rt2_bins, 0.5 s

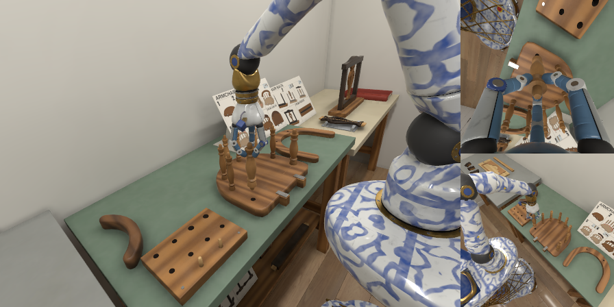R 463 55 214, 0 1 -100, 100 -5 0, 19, tips 0 -17 146, 15 9 146, -15 9 146. Base. Camera 85 533 537, 61 -64 -47, -75 -65 -9

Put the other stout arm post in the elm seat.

0 129 127 98 128 128 128 247 128 128 128 128 128 128 128 128 128 128 128 128
